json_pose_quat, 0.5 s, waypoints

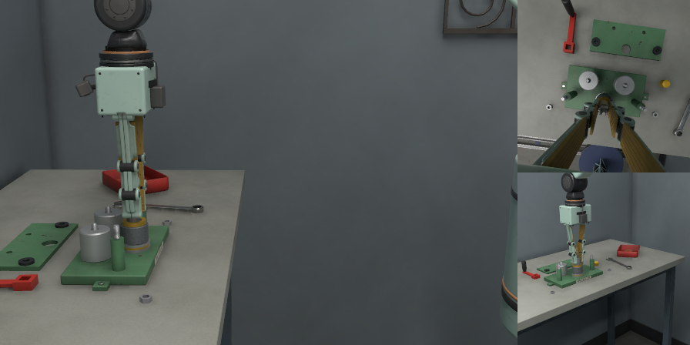R 564 -642 105, 0 0 -100, -81 -58 0, 24. Base. Camera 1315 198 440, -78 -58 -25, -60 80 0
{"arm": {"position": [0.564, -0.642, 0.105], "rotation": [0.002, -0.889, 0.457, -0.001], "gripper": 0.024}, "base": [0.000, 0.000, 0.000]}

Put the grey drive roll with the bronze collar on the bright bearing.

{"arm": {"position": [0.564, -0.641, 0.105], "rotation": [0.002, -0.889, 0.457, -0.002], "gripper": 0.041}}
